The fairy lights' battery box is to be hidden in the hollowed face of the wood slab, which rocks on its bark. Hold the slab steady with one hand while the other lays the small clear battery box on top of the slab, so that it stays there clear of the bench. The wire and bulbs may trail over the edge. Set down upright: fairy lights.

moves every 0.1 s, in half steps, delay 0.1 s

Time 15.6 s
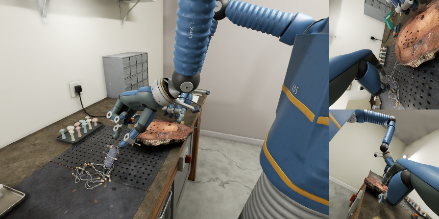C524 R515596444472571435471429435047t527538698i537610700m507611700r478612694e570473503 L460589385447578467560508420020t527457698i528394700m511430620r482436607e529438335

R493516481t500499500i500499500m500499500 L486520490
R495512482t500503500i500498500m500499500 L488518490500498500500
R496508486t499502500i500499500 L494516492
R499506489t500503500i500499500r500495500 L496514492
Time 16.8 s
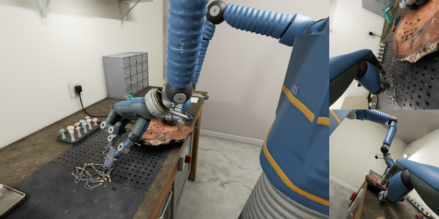C524 R513600439471571435471429436028t527549698i537603700m507601700r478598694e568476502 L456596382448578466562508422014t527453698i528396700m511430620r482436607e524444334

Rt500502499i500497499m500497498r500499500 Lt501494498i501505498m500500496r500499496
Rt500504499i500496499r500499499 Lt501491497i501509497m500501495r500500495
R502498501500502500500 Lt501490498i501509498m500501495r500500495
Rt500504499m500496500r500498499 L503494499m500500495r500500495
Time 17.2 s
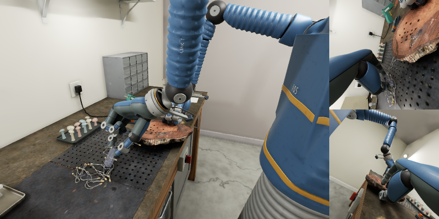C524 R513600439471571435471429435026t527550698i537602699m507601699r478596694e568476502 L456596382448578466562508422012t527452697i529398699m511430617r482435603e524444334

Rr500499500 L508486502m500500495r500500495
L512476508m500500495r500499495
L521460515m500500495r500499496
Rm500496498r500499499 L526448518m500500495r500499496
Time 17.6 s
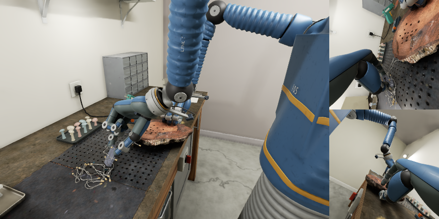C524 R513600439470570435471429436024t527551697i537600699m507601700r478596694e568476502 L457594383448578467562508422012t527452698i528398699m511430610r482435596e526442335

L531438522m500500495r500499496
L531436522m500500495r500499496e537456516
L528442519e534462513
L521454515m500498497r500498498
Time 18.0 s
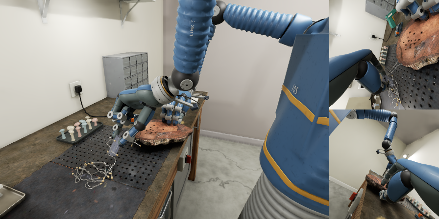C524 R513600439471570435471429436024t527551697i537600699m507600700r478596693e568476502 L461585386448578467562508422012t527451698i528398699m511430604r482433592e532435336

Rr500500501 L514472509
hold
L503494499
R503498499r500498499
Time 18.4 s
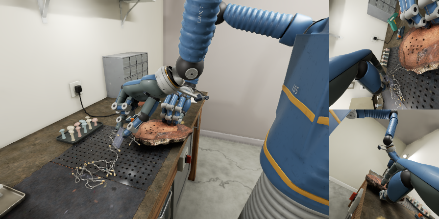C524 R513600440470570435471429436023t527551697i537600699m507600700r478597694e568476502 L464580389448578466562508422013t527451698i528398699m511428601r481431590e536430337

hold
L503494499
L507482504506494495500
L510466509513486491500
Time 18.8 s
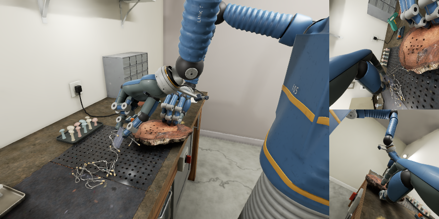C524 R513600439470570435471429436023t527551697i537600699m507600700r478596693e568476502 L464579388448578466562508422013t527451698i528398699m511428601r481431590e537429337

L514454517519478487500
L515452519522474482500
L518454524525472480500
L520460525527472481500
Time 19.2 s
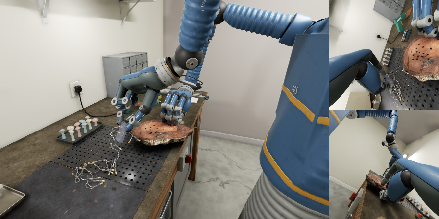C524 R513600439471570435471429436023t527551697i537600699m507600700r478596693e568476502 L466573391459586470572510432013t527451698i528398699m511428601r481431590e542423334

L523466526527472481500e510490482
L527472529527472481500e503494484
L530480532527472481500e500498492
L536486538527474481500e497502503
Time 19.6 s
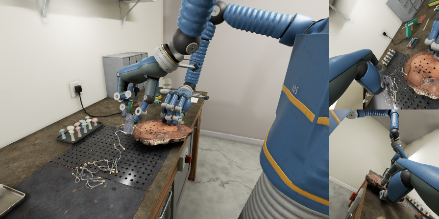C524 R513600440471570435471429436023t527551697i537600699m507600700r478596693e568476502 L470569396472593477583511445013t527451698i528398699m511428601r481431590e544421331

L546500548519480485500e495508522
L552514556511488491500
L547532550
L536544538
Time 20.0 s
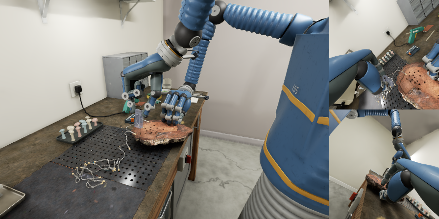C524 R513600439471570435471429436023t527551697i537600699m507600700r478595693e568476502 L478569404484598487590509458013t527451698i528398699m511428601r481431590e545420333

L521544521
Ri500499500 L512538508
Rr500501500
L503508497
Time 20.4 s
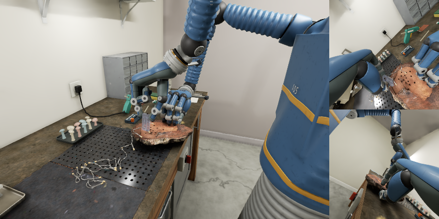C524 R513600440471570435471429436023t527552697i537600699m507600700r478595693e568476502 L482577410484598486591509459013t527451698i528398699m511428601r481431590e542426340

hold
Ri500499500
hold
L503498499
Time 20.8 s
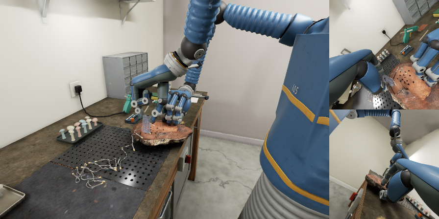C524 R513600440470570435471429436022t527552697i537600699m507600700r478596693e568476502 L482578410484598487591509458013t527451698i528398699m511428601r481431590e541426340

Rt500502500 L504506493499494502500
L506514487499490504500
L507524485499488504500
Rt500503499 L505526491499492502500
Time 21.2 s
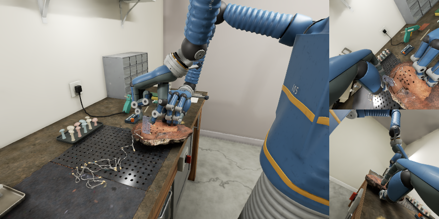C524 R513600440471570435471429436022t527552697i537599699m507600700r478596693e568476502 L483579409484598486592510462013t527451698i528398699m511428601r481431590e540427342

Ri500499500m500496499 L504524495
L501518496
L503512497
L503508499
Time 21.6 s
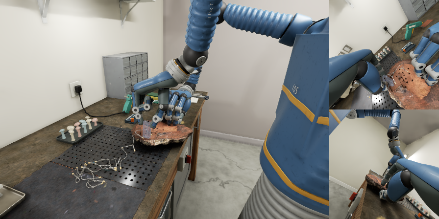C524 R513600440471570435471429436021t527553697i537599699m507600700r478596693e568476502 L483583408484598485593510464013t527451698i528398699m511428601r481431590e539430344

L503504499
hold
hold
hold
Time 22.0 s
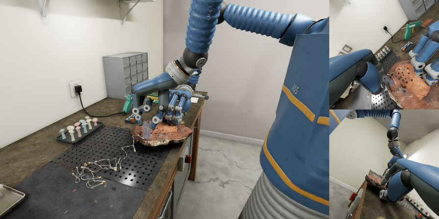C524 R513600439470570435471429436021t527553697i537599699m506601700r478597693e568476502 L483584408484598485593510464013t526451698i528397699m511428601r481431590e538430344

L503500497
L503498497
L503498499500498500500t501494499i501507499
L503498499t500498500i500502500
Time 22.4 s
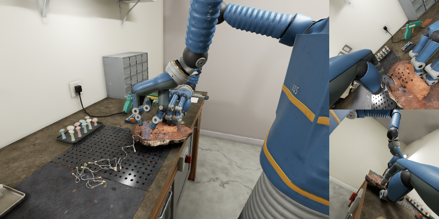C524 R513600439470570435471429436021t527553697i537599699m506601700r478597693e568476502 L483584408484598485593510464013t526451698i528397699m511428601r481431590e538430344

Lt500501500i500499500
Lt500502500i500498500
Lt500504500i500497500
Lt500504500i499496500
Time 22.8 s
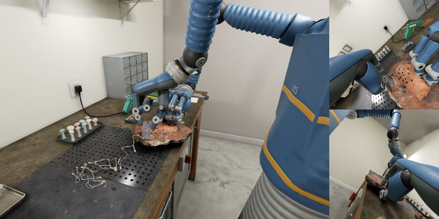C524 R513600440470570435471429436021t527553697i537599699m506601700r478597693e568476502 L483584408484598485593510465016t526453698i528395700m511428601r481431590e538430345

Lt501509500i499492500m500503506r500503507
Li499494500m500501509r500502508
Lm500500509r500501510
Lt500503500m500500505r500501509
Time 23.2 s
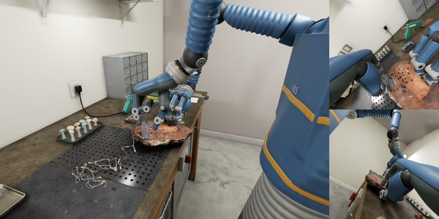C524 R513600440471570435471429436021t527553697i537599699m506600700r478597693e568476502 L483584408484598485593510465027t526461698i527388700m511430608r482434597e538430345

Lm500500503r500502508
Lt500501500m499500503
Lm499500504
Lr500500501
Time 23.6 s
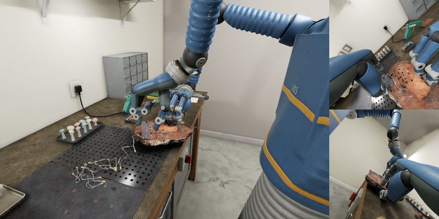C524 R513600440471570435471429436021t527553697i537599699m506600700r478597693e568476502 L483584408484598485593510465029t526463698i527387700m511430612r482436606e538430345

Lm500500504
Lm500500504
L501494498
L501484498m500500503
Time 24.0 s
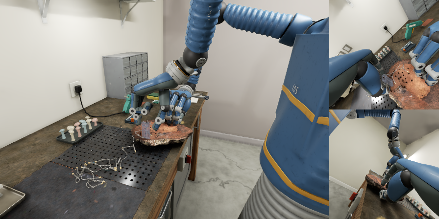C524 R513600440471570435471429436021t527553697i537599699m506600700r478597693e568476502 L483584408484598485593510465028t526463698i527387700m511430618r482436606e538430345

L501470496e504492489
L502450494
L502434488
L494426465
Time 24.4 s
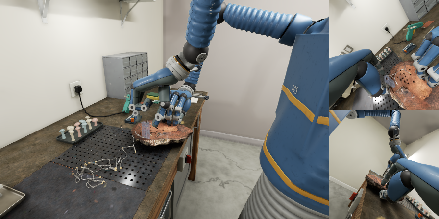C524 R513600440471570435471429436021t527553697i537599699m506600700r478597693e568476502 L483579408484597485593510465028t526463698i527387700m511431619r482436606e540428343

L486426437
L477434411
L474444396
L475454398e515480404
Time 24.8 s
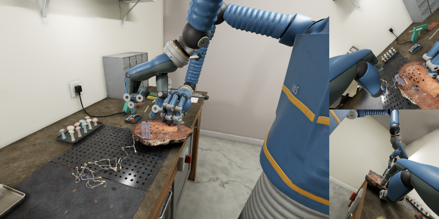C524 R513600440471570435471429436021t527553697i537599699m506600700r478597693e568476502 L479566395483598485593510464028t526463698i527387700m511431619r482436606e548417327

L477460405
L482466423
L487472441
L494482467
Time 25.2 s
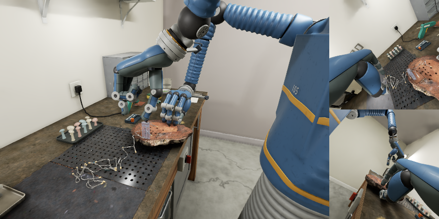C524 R513600439471570435471429436021t527553697i537599699m506600700r478597693e568476502 L476560382484598486593510464028t526463698i527387700m511431619r482436606e551415314

hold
hold
L502498501
hold
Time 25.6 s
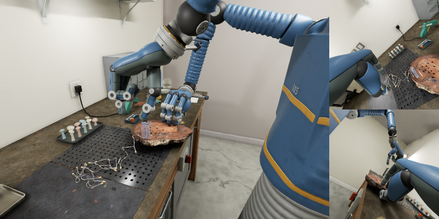C524 R513600439471570435471429436021t527553697i537599699m506600700r478597693e568476502 L475559379484598485593510465028t526463698i527387700m511431619r482436606e553414311

hold
hold
R502496501
R502494501
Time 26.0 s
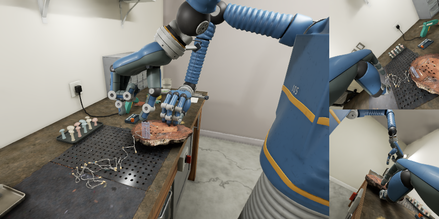C524 R513600439471570435471429436021t527553697i537599699m506600700r478597693e568476502 L475559379484598485593510465028t526463698i527387700m511431619r482436606e553414312

Rt500501500m501496499
Rm500499500
Rt500499500i500501500m500501500r500501500
Rt500497500i500503500m500503500r500503500
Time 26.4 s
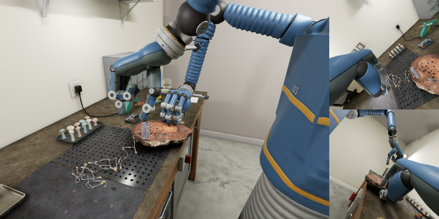C524 R513600439471571436471429436020t527554697i537599699m507600700r478597693e568476502 L475559379484598485593510465028t526463698i527387700m511431619r482436606e553414312

Rt500496500i500504500m500504500r500504500
Rt500495500i500505500m500505500r500505500
R503496499t500490500i500509500m500509499r500512500
Rt500490501
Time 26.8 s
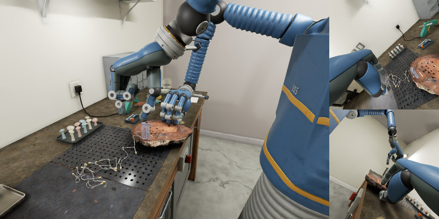C524 R513600440471571436471429436030t526549697i537604699m507605700r478601693e568476502 L475559379484598485593510465028t526463698i527387700m511431619r482436606e553414312

Rt500492501
Rt500496501m500501500
hold
Rt500499500
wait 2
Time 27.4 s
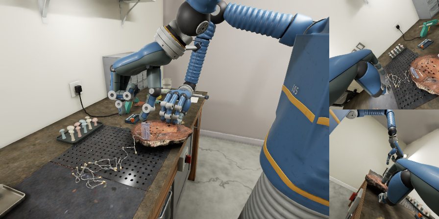C524 R513600439471571436471429436046t526539698i537611699m507611699r478611693e568476502 L475559379484598485593510465028t526463698i527387700m511431619r482436606e553414312

R504496501
R505490506
R509482511
R512470521
R518458531
R521442542
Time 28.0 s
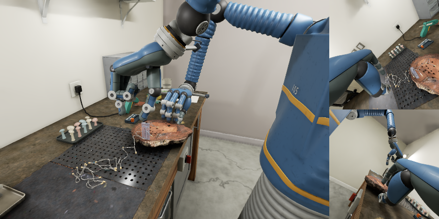C524 R514597442470571436471429436046t526539698i537611699m507611699r478611693e570472503 L475559379484598485593510465028t526463698i527387700m511431619r482436606e553414312

R524432549
R526426552
R524428549500498500500
R521440542
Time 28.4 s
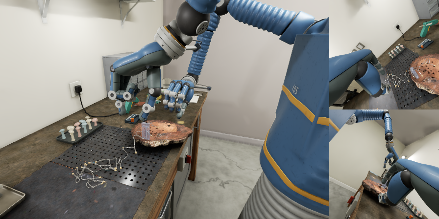C524 R518586450470571436470429436046t526539698i537611699m507611699r478611693e576461506 L475559379484598485593510465028t526463698i527387700m511431619r482436606e553414312

R517452533
R511470518
hold
hold
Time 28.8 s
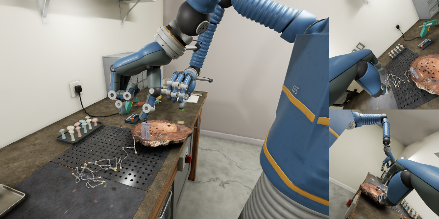C524 R520578456470571436471429435046t526539698i537611699m507611699r478611693e579456507 L475559379484598485593510465028t526463698i527387700m511431619r482436606e553414312

hold
hold
hold
hold
